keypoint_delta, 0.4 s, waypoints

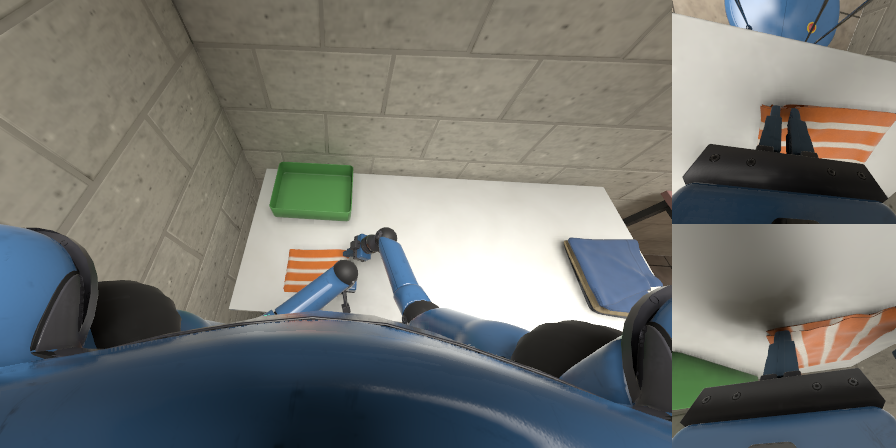R 46 924 350, -57 82 5, -8 0 -100, 0. L 14 892 197, -6 100 1, -100 -6 8, 13. Base. Head 5 62. Camera 944, 0 88 47, 100 0 0

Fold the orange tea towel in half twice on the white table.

R500501500500500505500500496 L507525485463491517487503499 B500500500
